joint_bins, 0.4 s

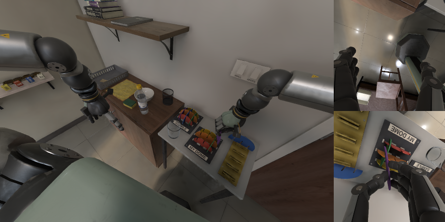R joints 106 31 -106 105 -71 11 62, 522 -92 978, 4 14 -99, -23 97 13, 0, tips 0 -9 144, 23 7 146, 0 6 146, -23 6 146. L joints 18 124 -12 142 -68 25 -132, 297 406 1053, 0 0 -100, 0 -100 0, 126, tips 0 76 145, 23 -74 147, 0 -74 147, -23 -74 147. Torso joints 736. Base. Camera 126 34 1462, 62 28 -74, 41 -91 0

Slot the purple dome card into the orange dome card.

127 97 127 114 132 122 202 0 128 128 128 128 128 128 128 128 128 128 128 128 128 128 127 128 128 128 128 255 128 128 128 128 128 128 128 128 128 128 128 128 128 128 128 128
